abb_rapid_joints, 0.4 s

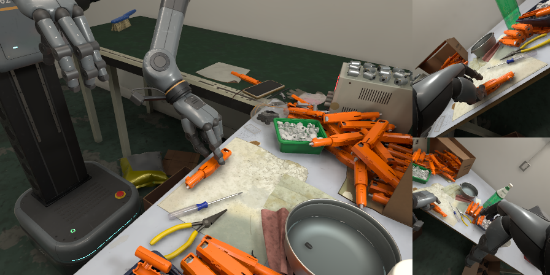R joints 60 65 -31 124 65 -98 60, 559 -175 1036, 0 0 -100, 100 0 0, 96, tips 17 -13 122, 29 106 123, 6 107 125, -18 107 121. L joints 100 43 -121 101 33 -49 119, 659 37 787, 21 -1 -98, -98 -2 -21, 0, tips 26 -57 113, 28 -100 125, 6 -44 75, -13 -40 67. Torso joints 518. Camera 956 -388 1192, -46 67 -57, 82 58 2
T_ROB_R: MoveAbsJ [59.6,65.1,-30.6,123.5,64.6,-98.0,59.6], vmax, fine, tool0;
T_ROB_R: g_MoveTo 96.0;
T_ROB_R: Set_thumb [16.8,-12.7,121.9];
T_ROB_R: Set_index [29.1,105.9,123.5];
T_ROB_R: Set_middle [5.6,107.0,124.6];
T_ROB_R: Set_ring [-18.0,106.8,121.1];
T_ROB_L: MoveAbsJ [100.0,42.6,-120.9,101.4,33.4,-49.4,118.8], vmax, fine, tool0;
T_ROB_L: g_MoveTo 0.0;
T_ROB_L: Set_thumb [25.6,-57.2,112.7];
T_ROB_L: Set_index [28.4,-99.9,125.5];
T_ROB_L: Set_middle [5.6,-43.5,75.1];
T_ROB_L: Set_ring [-13.1,-40.5,66.9];
Set_torso [518.3];

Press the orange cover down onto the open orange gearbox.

T_ROB_R: MoveAbsJ [59.5,65.1,-30.5,123.5,64.6,-98.0,59.6], vmax, fine, tool0;
T_ROB_L: MoveAbsJ [95.7,43.7,-121.3,102.0,18.6,-52.0,125.5], vmax, fine, tool0;
T_ROB_L: Set_thumb [25.6,-56.9,112.8];
T_ROB_L: Set_index [28.5,-102.8,124.2];
T_ROB_L: Set_middle [5.6,-43.5,74.5];
T_ROB_L: Set_ring [-13.0,-40.5,66.8];
